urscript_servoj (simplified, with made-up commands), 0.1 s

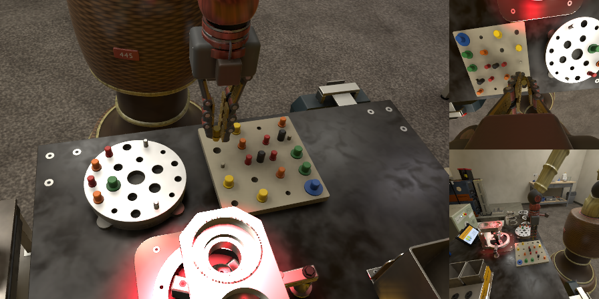R joints -29 13 39 97 0 30 12, 475 244 83, 0 1 -100, 29 -96 0, 12. Torso joints 143. Base. Camera 920 265 547, -65 0 -76, -10 99 8
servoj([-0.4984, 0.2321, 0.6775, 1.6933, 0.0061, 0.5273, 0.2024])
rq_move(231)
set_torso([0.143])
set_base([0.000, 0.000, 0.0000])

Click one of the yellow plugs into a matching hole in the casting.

servoj([-0.4344, 0.2148, 0.6596, 1.6961, -0.0018, 0.5692, 0.1277])
rq_move(255)
set_base([0.000, 0.000, 0.0001])
